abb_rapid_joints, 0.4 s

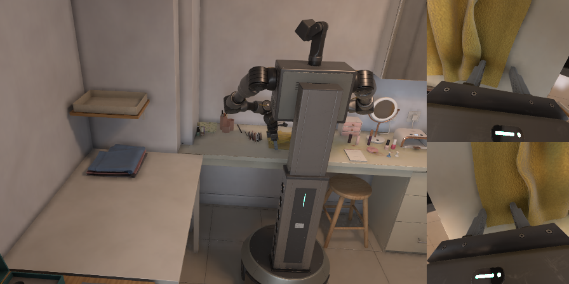R joints 50 30 -89 99 -60 -29 57, 392 -123 18, 0 26 -97, 100 -2 0, 52. L joints 47 22 -84 96 -64 -36 56, 395 67 17, 5 -26 -97, -100 2 -5, 52. Torso joints 839. Base. Camera -1608 466 1062, 89 1 -46, 2 -100 3
T_ROB_R: MoveAbsJ [50.2,29.8,-88.6,99.3,-59.8,-29.1,56.9], vmax, fine, tool0;
T_ROB_R: g_MoveTo 52.0;
T_ROB_L: MoveAbsJ [46.8,22.2,-83.7,96.3,-63.5,-36.1,55.7], vmax, fine, tool0;
T_ROB_L: g_MoveTo 52.3;
Set_torso [839.3];
Set_base [0.0,0.0,0.0];

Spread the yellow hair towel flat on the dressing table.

T_ROB_R: MoveAbsJ [50.0,29.7,-88.7,99.0,-59.5,-29.2,56.5], vmax, fine, tool0;
T_ROB_R: g_MoveTo 47.9;
T_ROB_L: MoveAbsJ [46.8,22.1,-83.7,96.2,-63.5,-36.1,55.7], vmax, fine, tool0;
T_ROB_L: g_MoveTo 48.2;
Set_base [0.2,0.0,0.0];
